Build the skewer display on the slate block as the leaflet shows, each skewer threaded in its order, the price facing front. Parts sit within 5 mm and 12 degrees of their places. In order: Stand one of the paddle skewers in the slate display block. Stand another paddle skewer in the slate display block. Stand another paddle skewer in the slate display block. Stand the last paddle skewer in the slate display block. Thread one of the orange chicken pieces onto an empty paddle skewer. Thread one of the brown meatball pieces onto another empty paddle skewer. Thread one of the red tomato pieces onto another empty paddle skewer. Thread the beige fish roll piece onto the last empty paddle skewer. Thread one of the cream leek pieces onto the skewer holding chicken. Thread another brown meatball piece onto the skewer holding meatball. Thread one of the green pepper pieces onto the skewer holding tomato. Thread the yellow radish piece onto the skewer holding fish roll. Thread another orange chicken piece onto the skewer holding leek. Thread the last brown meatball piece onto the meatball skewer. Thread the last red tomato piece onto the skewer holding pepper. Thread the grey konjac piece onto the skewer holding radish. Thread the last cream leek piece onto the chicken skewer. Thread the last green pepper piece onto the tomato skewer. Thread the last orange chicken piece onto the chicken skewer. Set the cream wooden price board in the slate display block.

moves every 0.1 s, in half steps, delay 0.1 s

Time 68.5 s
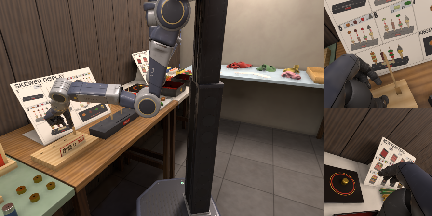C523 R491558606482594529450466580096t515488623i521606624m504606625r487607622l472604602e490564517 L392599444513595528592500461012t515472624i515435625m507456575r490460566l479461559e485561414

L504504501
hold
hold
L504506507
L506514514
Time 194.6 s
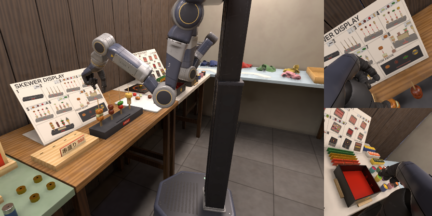C523 R562558625491594533476466591096t515488623i521606624m504606625r487607622l472604602e535564540 L426563474508599515586500449027t515482624i515424626m507456574r490459566l479461559e500562437

L551506590503504497500
L551510590503504497500
L549512590504506499500
L547514588504506499500
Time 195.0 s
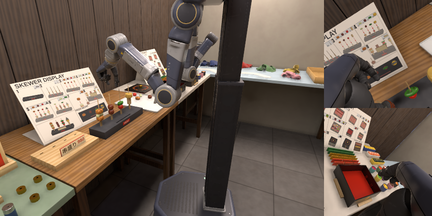C523 R562558625491594533476466591096t515488623i521606624m504606625r487607622l472604602e535564540 L435565492511598516584499446027t515482624i515424626m507456574r490459566l479461559e503562438

L547516588
L547516588501504499500
L546518590504506499500
L543520590504504499500
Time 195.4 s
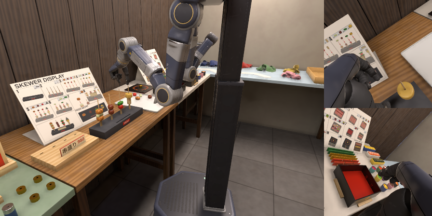C523 R562558625491594533476466591096t515488623i521606624m504606625r487607622l472604602e535564540 L447569514513598517582499443027t515482624i515424626m507456574r490459566l479461559e504562441

L542524588504504499500
L540526590504506499500
L539528588
L536528588504504499500
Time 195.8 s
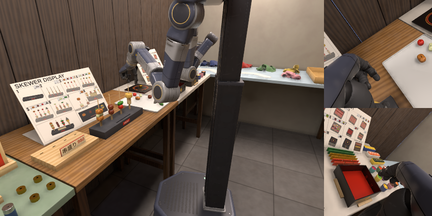C523 R562558625491594533476466591096t515488623i521606624m504606625r487607622l472604602e535564540 L455575534515597519580499440027t515482624i515424626m507456574r490459566l479461559e500561446

L536530588504504499500
L536532588504504499500e470484538
L534534589504504499500
L532534587504504499500
